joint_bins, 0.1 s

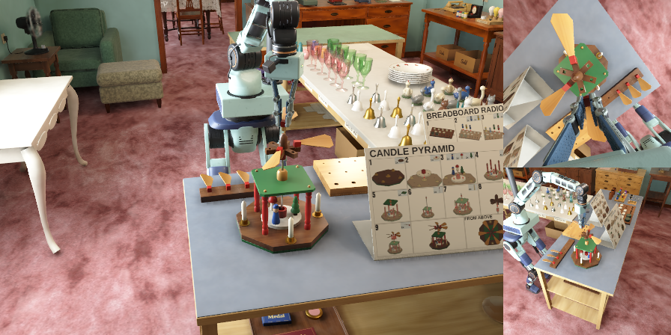R joints -17 41 -30 60 19 83 17, 630 14 326, 0 0 -100, -45 -89 0, 13. Torso joints 358. Base. Camera 1824 -276 794, -88 14 -45, 17 99 -2

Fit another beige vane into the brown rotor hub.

128 130 128 128 128 126 130 11 128 128 128 128
